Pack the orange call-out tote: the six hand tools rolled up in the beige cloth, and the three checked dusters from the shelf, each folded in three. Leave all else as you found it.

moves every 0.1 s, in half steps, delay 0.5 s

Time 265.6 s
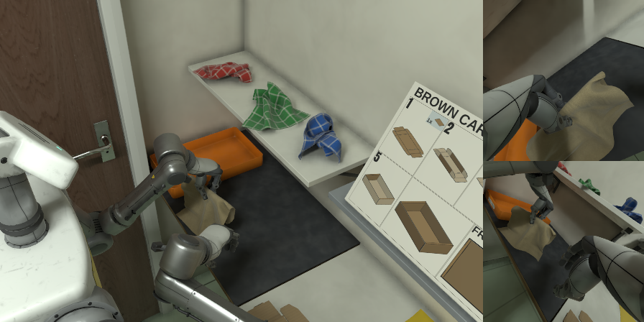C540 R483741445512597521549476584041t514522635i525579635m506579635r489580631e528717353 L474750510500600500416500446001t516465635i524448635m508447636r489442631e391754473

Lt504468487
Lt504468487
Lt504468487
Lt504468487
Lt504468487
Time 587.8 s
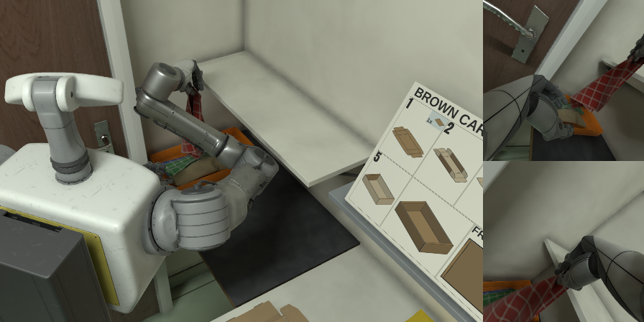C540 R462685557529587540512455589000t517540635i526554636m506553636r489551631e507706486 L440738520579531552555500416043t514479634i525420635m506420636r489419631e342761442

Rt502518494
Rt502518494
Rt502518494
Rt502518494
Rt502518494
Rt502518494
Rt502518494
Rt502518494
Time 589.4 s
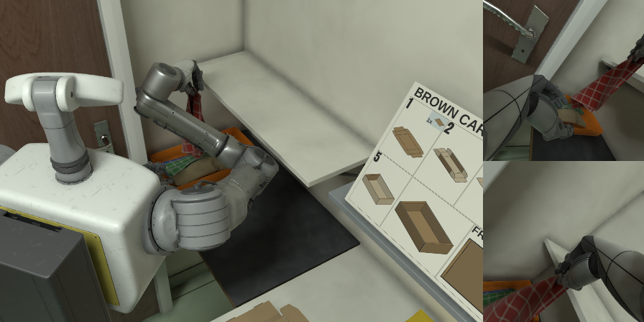C540 R462685557529587540512455589000t517540635i526554636m506553636r489551631e507706486 L440738520579531552555500416043t514479634i525420635m506420636r489419631e342761442

Rt502518494
Rt502518494
Rt502518494
Rt502518494
Rt502518494
Rt502518494e477522496
Rt502518494e456540492
Rt502518494e448542490
Rt502518494
Rt502518494e486510496
Rt502518494
Rt502518494
Rt502518494
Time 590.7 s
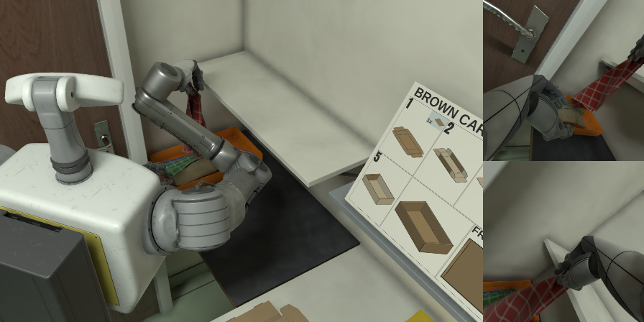C540 R462685557529587540512456589000t517540635i526554636m506553636r489551631e502710485 L440738519579531552555500416043t514479634i525420635m506420636r489419631e342761442

Rt502518494
Rt502518494
Rt502518494
R502494497t502518494 L501494498
R502484497t502518494e500486500 L501484498e502486501
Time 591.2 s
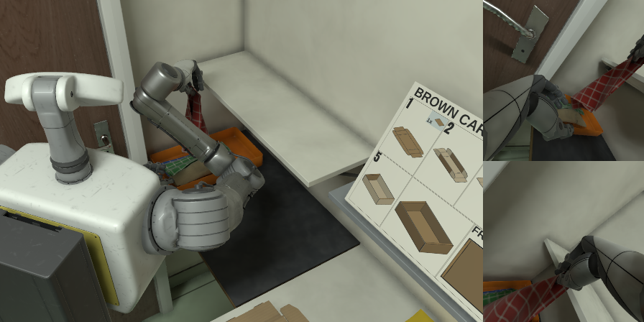C540 R462685557529587540512455589000t517540635i526554636m506553636r489551631e498714484 L440738520579531552555500416043t514479634i525420635m506420636r489419631e342760442

R499470497t502518494e500472500 L499470497e502472501
R499460497t502518494e500460500 L499460497e501462503
R500450496t502518494e498454503 L499452497e504460505
R502446497t502518494e498452503 L501448498e507460504
R501454498t502518494e499456502 L502452497e505460503
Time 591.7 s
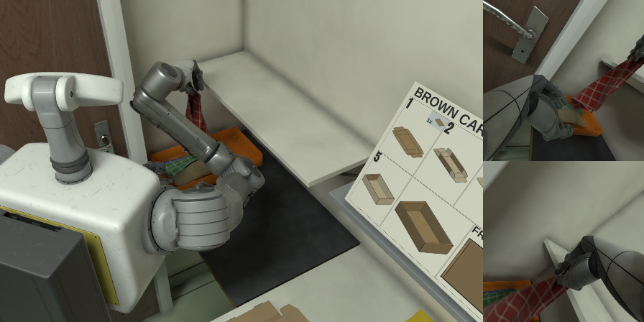C540 R462685557529587540512455589000t517540635i526554636m506553636r489551631e498713484 L440738520579531552555500416043t514479634i525420635m506420636r489419631e342760442

R501460498t502518494e500460500 L502458497e502460504
R500458496t502518494e500460500 L501458498e501460503
R500456496t502518494e500458500 L499458497e501460503
R500458496t502518494e500460500 L499460497e501460503
R501460498t502518494e500460500 L501460498e502460501
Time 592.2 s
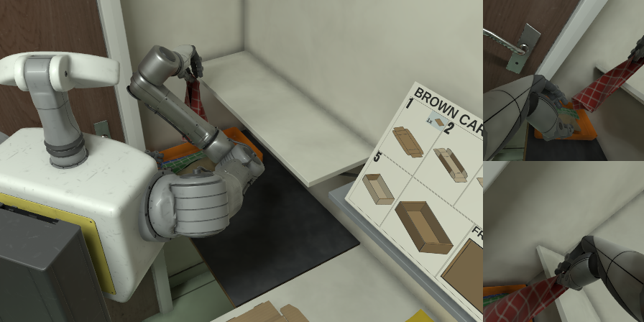C540 R462673557529587540512455589000t517540635i526554636m506553636r489551631e498703485 L440726520579531552555500416043t514479634i525420635m506420636r489419631e343751443

R501458498t502518494e500458500 L501458498e503460502
R502460497t502518494e501460498 L502460497e501458503
R500458496t502518494e501460498 L500458496e501458503
R500458496t502518494e500458500 L499456497e501458503
R499458497t502518494e500458500 L499458497e501458503
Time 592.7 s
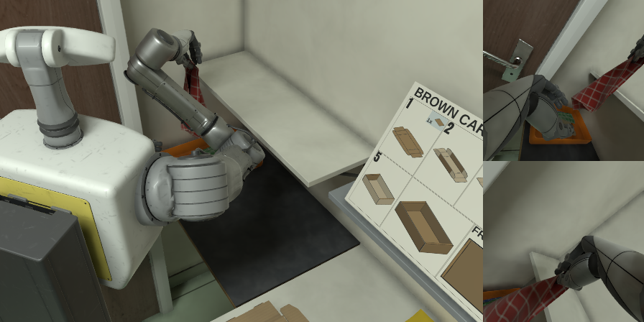C540 R462662557529587540512455589000t517540635i526554636m506553636r489551631e497692485 L440715520579531552555500416043t514479634i525420635m506420636r489419631e343740443

R501458498t502518494e500458500 L501458498e501458503
R502458497t502518494e501458498 L501460498e501458503
R502466497t502518494e502464497 L501466498e497458501
R502476497t502518494e503474495 L500478496e496466500
Rt502518494e501488498 L500488496e499484502
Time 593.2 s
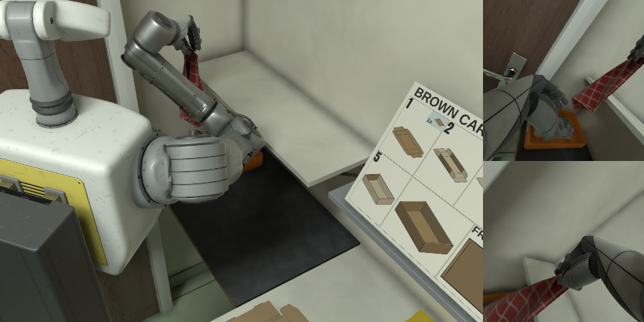C540 R462650557529587540512455589000t517540635i526554636m506553636r489551631e497679485 L440703520579531552555500416043t514479634i525420635m506420636r489419631e343727443

Rt502518494 Le502498504
Rt502518494
Rt502518494
Rt502518494 L501498498
Rt502518494
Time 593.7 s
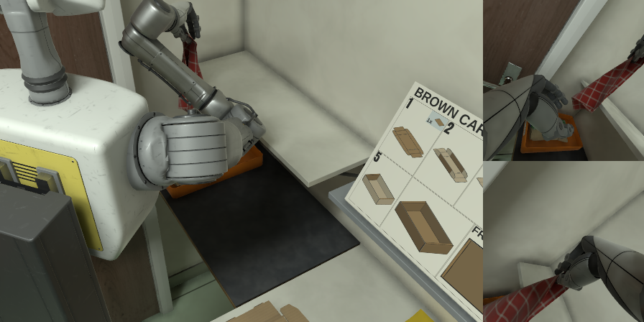C540 R462643557529587540512455589000t517540635i526554636m506553636r489551631e498672484 L440696519579531552555500416043t514479634i525420635m506420636r489419631e342718442

Rt502518494
Rt502518494
Rt502518494
Rt502518494
Rt502518494
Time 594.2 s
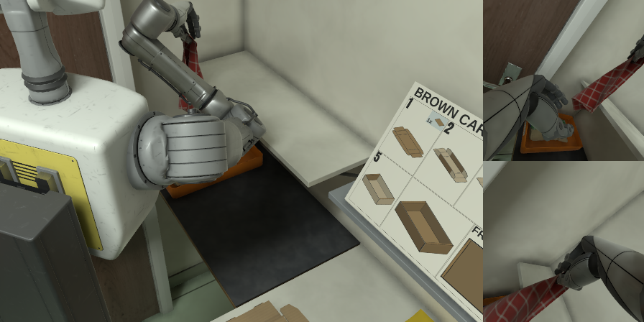C540 R462643557529587540512455589000t517540635i526554636m506553636r489551631e498671484 L440696520579531552555500416043t514479634i525420635m506420636r489419631e342718442

Rt502518494
Rt502518494
Rt502518494
Rt502518494
Rt502518494
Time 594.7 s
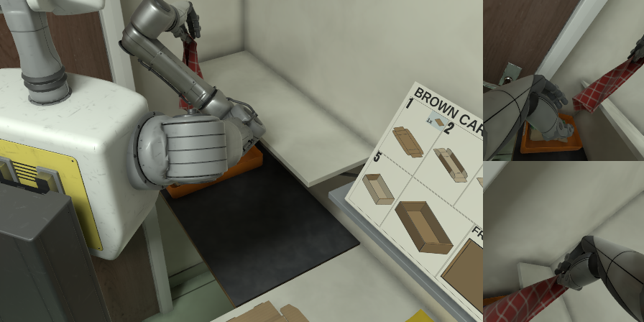C540 R462643557529587540512455589000t517540635i526554636m506553636r489551631e498671484 L440696520579531552555500416043t514479634i525420635m506420636r489419631e342718442

Rt502518494
Rt502518494
Rt502518494
Rt502518494
Rt502518494
Rt502518494
Rt502518494
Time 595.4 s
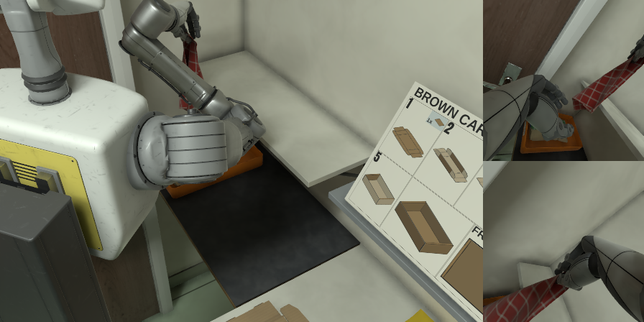C540 R462643557529587540512455589000t517540635i526554636m506553636r489551631e498671484 L440696520579531552555500416043t514479634i525420635m506420636r489419631e342718442

Rt502518494
Rt502518494
Rt502518494
Rt502518494
Rt502518494
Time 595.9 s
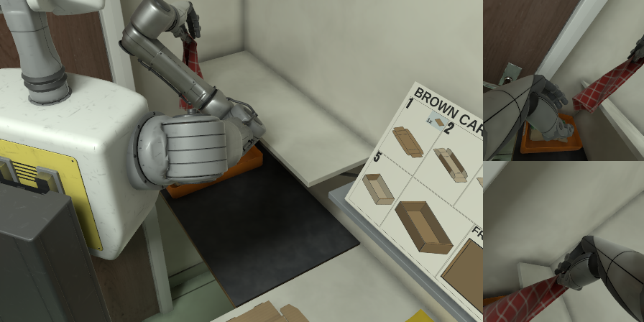C540 R462643557529587540512455589000t517540635i526554636m506553636r489551631e498671484 L440696520579531552555500416043t514479634i525420635m506420636r489419631e342718442

Rt502518494
Rt502518494
Rt502518494
Rt502518494
Rt502518494
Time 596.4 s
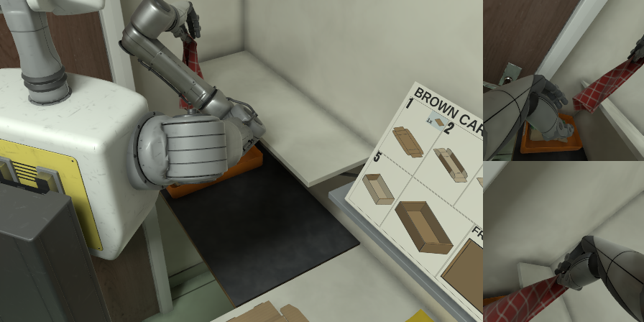C540 R462643557529587540512455589000t517540635i526554636m506553636r489551631e498671484 L440696520579531552555500416043t514479634i525420635m506420636r489419631e342718442

Rt502518494
Rt502518494
Rt502518494
R499498497t502518494e517488503
Rt502518494e549458511
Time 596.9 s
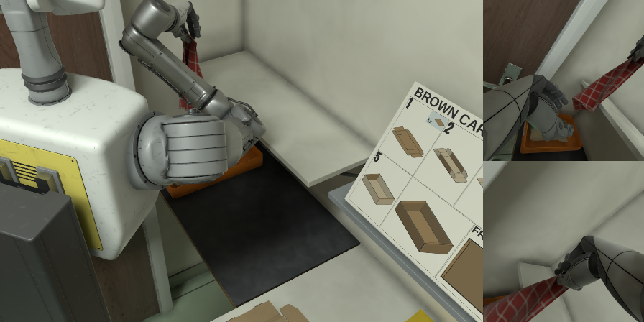C540 R462643557529587540512455589000t517540635i526554636m506553636r489551631e498671484 L440696520579531552555500416043t514479634i525420635m506420636r489419631e342718442

Rt502518494e578432514
R503498495499500502500t502518494e585414514
Rt502518494e580404511
Rt502518494e570398507
Rt502518494e563394503
